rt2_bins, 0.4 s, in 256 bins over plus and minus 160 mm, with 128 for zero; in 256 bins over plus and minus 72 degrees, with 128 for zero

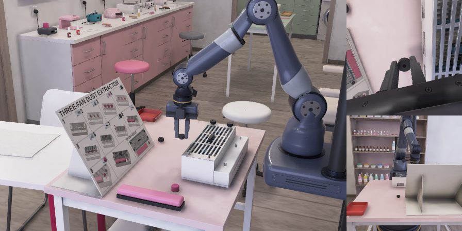R 475 114 100, 0 0 -100, -98 -18 0, 23. Base. Camera -3 1469 718, 33 -87 -35, -93 -36 2

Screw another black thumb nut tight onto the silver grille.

0 107 166 147 127 129 194 224 128 128 128
